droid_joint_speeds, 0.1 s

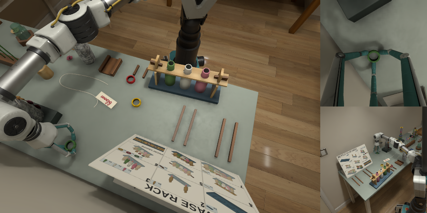R joints 103 50 -85 24 -96 93 55, 693 -605 13, 0 0 -100, -16 99 0, 39, tips 0 -25 199, 23 13 200, -23 14 199. Torso joints 197. Base. Camera 846 -240 656, -41 1 -91, 7 100 -2

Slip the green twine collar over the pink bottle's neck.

[0.00, 0.00, 0.00, 0.00, 0.00, 0.00, 0.00, 0.87, 0.000, 0.000, 0.000, 0.000, 0.000, 0.000, 0.000, 0.000, 0.000, 0.000, 0.000, 0.000, 0.00]
